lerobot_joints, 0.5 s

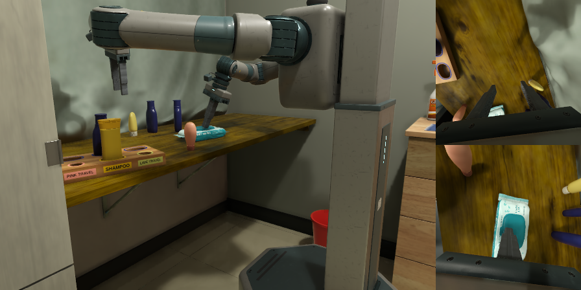R joints 77 21 -86 125 -121 91 26, 511 12 811, 32 17 -93, 92 -27 27, 0. L joints 95 46 -80 87 -87 91 -65, 695 295 970, 15 -14 -98, 94 -28 19, 69. Torso joints 598. Base. Camera -358 1064 1025, 59 -78 -22, -80 -61 -1
{"right_j1.pos": 76.6, "right_j2.pos": 21.4, "right_j3.pos": -85.8, "right_j4.pos": 125.4, "right_j5.pos": -121.2, "right_j6.pos": 91.0, "right_j7.pos": 25.6, "right_grip.pos": 0, "left_j1.pos": 94.7, "left_j2.pos": 46.0, "left_j3.pos": -80.1, "left_j4.pos": 87.4, "left_j5.pos": -87.2, "left_j6.pos": 91.4, "left_j7.pos": -64.9, "left_grip.pos": 54, "t1.pos": 597.9, "forward.pos": 0.0, "left.pos": 0.0, "turn_left.pos": 0.0}

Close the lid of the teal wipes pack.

{"right_j1.pos": 75.3, "right_j2.pos": 21.7, "right_j3.pos": -86.6, "right_j4.pos": 124.3, "right_j5.pos": -121.8, "right_j6.pos": 89.7, "right_j7.pos": 24.8, "right_grip.pos": 0, "left_j1.pos": 91.5, "left_j2.pos": 28.3, "left_j3.pos": -78.1, "left_j4.pos": 71.2, "left_j5.pos": -87.5, "left_j6.pos": 82.3, "left_j7.pos": -30.0, "left_grip.pos": 54, "t1.pos": 596.6, "forward.pos": 0.0, "left.pos": 0.0, "turn_left.pos": 0.0}
